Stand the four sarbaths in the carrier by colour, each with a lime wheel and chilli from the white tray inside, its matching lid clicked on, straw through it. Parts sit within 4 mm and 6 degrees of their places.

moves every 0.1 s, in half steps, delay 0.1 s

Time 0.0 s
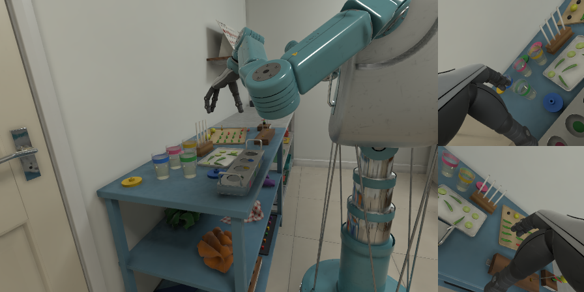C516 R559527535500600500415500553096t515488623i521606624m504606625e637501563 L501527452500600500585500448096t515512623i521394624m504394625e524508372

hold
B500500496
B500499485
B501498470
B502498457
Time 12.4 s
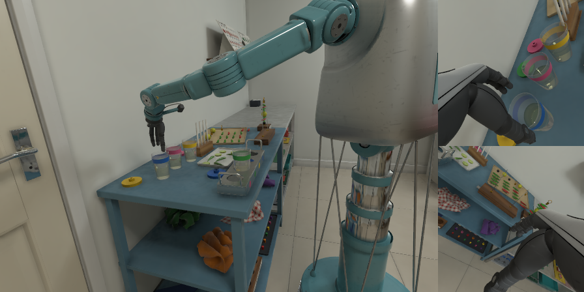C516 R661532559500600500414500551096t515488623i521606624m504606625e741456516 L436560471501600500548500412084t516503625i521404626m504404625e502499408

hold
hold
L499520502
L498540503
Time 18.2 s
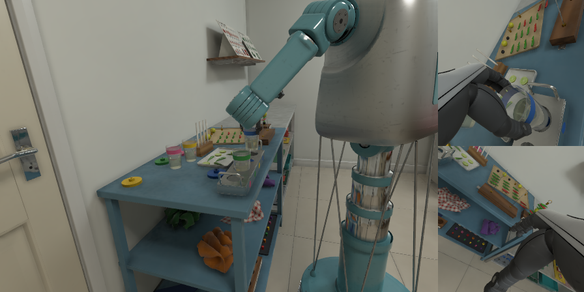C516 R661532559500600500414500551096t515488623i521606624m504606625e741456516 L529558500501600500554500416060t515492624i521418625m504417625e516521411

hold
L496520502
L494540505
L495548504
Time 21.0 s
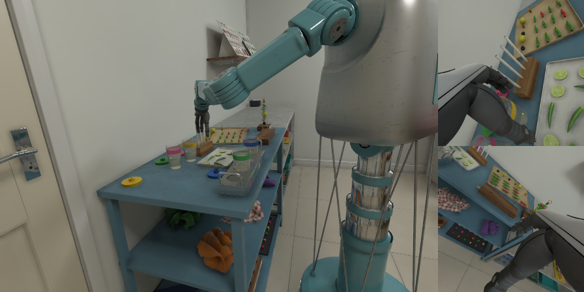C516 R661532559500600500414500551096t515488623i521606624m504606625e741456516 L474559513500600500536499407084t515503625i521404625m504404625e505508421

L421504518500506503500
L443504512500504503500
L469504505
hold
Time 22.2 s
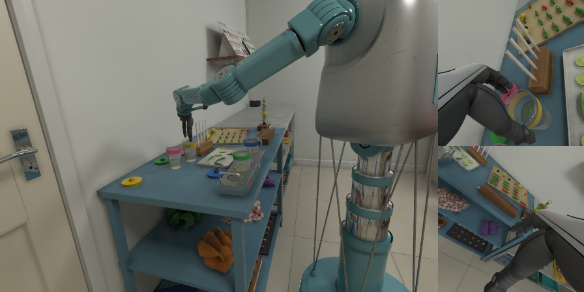C516 R661532559500600500414500551096t515488623i521606624m504606625e741456516 L459566517500600500526500403084t515503625i521404625m504404625e506507437

L500536500
L500524500
L500512500
hold
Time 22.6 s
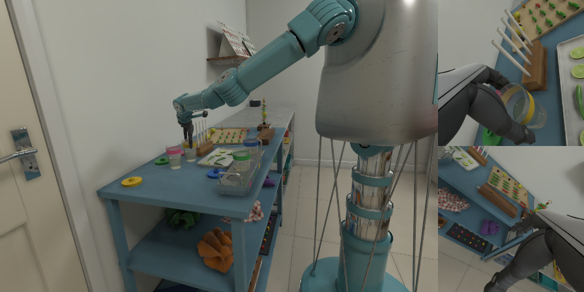C516 R661532559500600500414500551096t515488623i521606624m504606625e741456516 L459573517500600500522500403084t515503625i521404625m504404625e508509441

hold
hold
Lt500496500i500505500m500505500
hold
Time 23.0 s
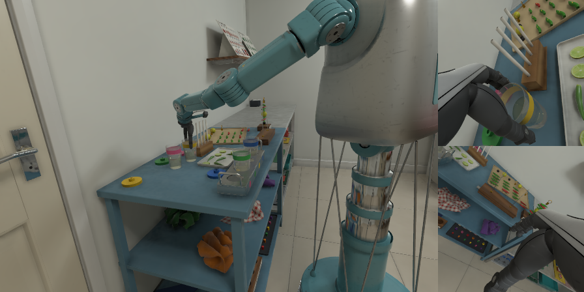C516 R661532559500600500414500551096t515488623i521606624m504606625e741456516 L459573517500600500522500403084t515503625i521404625m504404625e508509441

Lt500496500i500505500m500505500
Lt500496500i500505500m500505500
Lt500496500i500505500m500505500
Lt500496500i500505500m500505500
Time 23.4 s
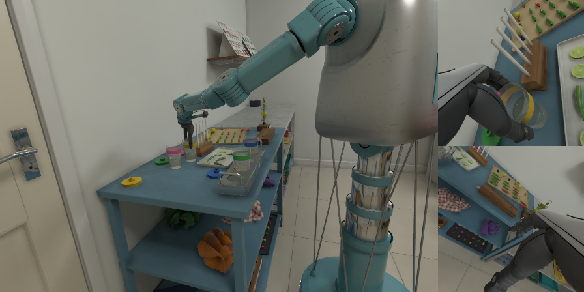C516 R661532559500600500414500551096t515488623i521606624m504606625e741456516 L459573517500600500522500403072t515498625i521411625m504410625e508509441

Lt500496500i500505500m500505500
Lt500496500i500505500m500505500
Lt500496500i500499500m500505500
Lt500496500i500498500m500505500
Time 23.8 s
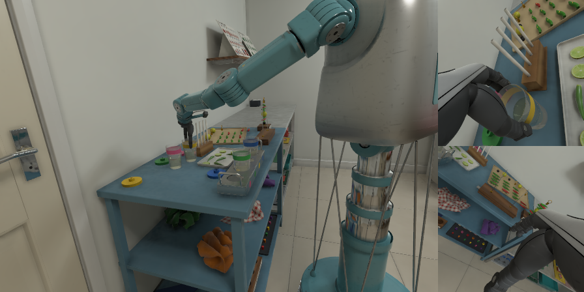C516 R661532559500600500414500551096t515488623i521606624m504606625e741456516 L459573517500600500522500403063t515494625i521416625m504416625e508509441

Lt500498500i500502500m500501500
Lt500494500i500506500m500502500
Lt500490500i500509500m500503500
Li500507500
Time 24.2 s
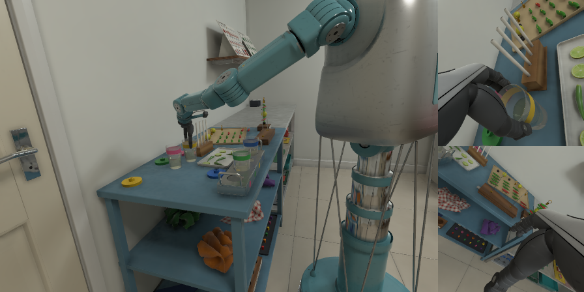C516 R661532559500600500414500551096t515488623i521606624m504606625e741456516 L459573517500600500522500403061t516492625i521416625m504416625e508509441

Lt500489499i500507499m500505499
hold
L501492498
L504478498500504500500
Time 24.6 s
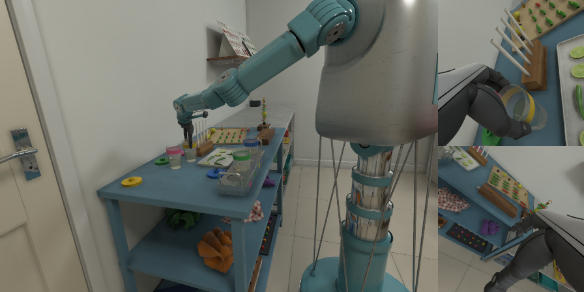C516 R661532559500600500414500551096t515488623i521606624m504606625e741456516 L459573517500600500522500403059t515492624i521417625m504417625e508509441

L514466490500512500500
L532462478500520500500
L551466469498528499500
L558474465498534499500
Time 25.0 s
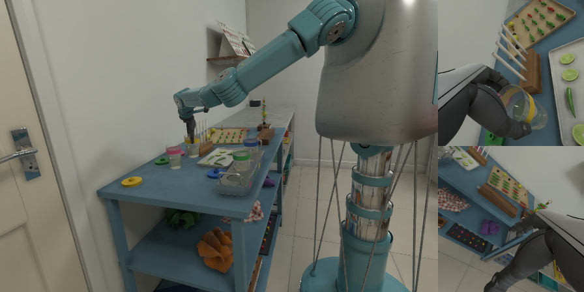C516 R661532559500600500414500551096t515488623i521606624m504606625e741456516 L464566514499600500512500401059t515492624i521417625m504417625e506508434

L558480465501536498500
L557484464501536498500
L554486464498536499500e493488458
L553486466498538499500e494486464
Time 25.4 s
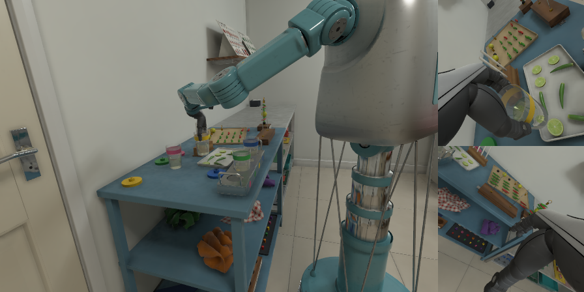C516 R661532559500600500414500551096t515488623i521606624m504606625e741456516 L476562507499600500486500401059t515492624i521417625m504417625e505508422

L553488466501538498500e496488468
L552490468501536498500
L551490469498536499500
L551488469498536499500
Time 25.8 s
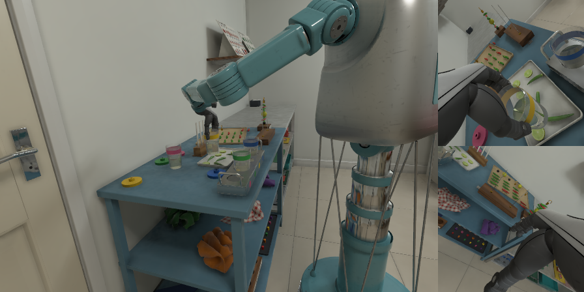C516 R661532559500600500414500551096t515488623i521606624m504606625e741456516 L489559499499600500456500410059t515492624i521417625m504417625e504505414

L552490468500536497500
L552490468501536498500
L553492466500536500500
L553492466498536499500
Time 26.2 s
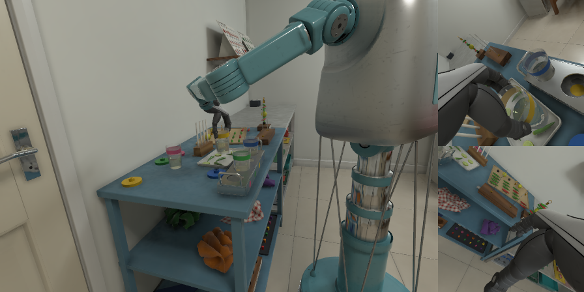C516 R661532559500600500414500551096t515488623i521606624m504606625e741456516 L500557492500600500434500425059t515492624i521417625m504417625e503503409

L556492466498536499500
L558492465498536499500
L560494463500534500500
L561498462500534500500
